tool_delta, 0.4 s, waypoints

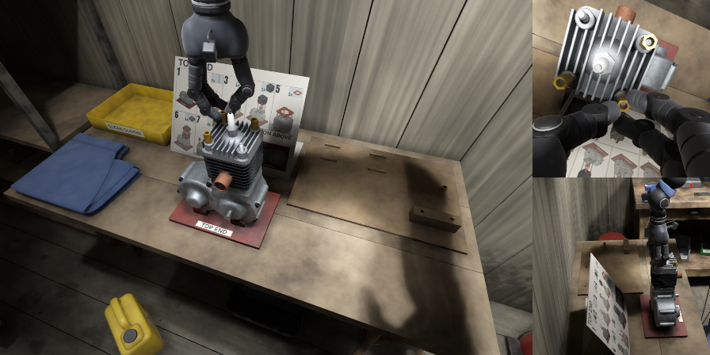R -88 303 475, -1 100 0, -100 -1 3, 0, tips 0 -12 176, 15 14 179, -15 2 174. Base. Camera 606, 0 74 68, 100 0 0

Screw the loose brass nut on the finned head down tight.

R503496500500500579500t500503499i500497499m500499500
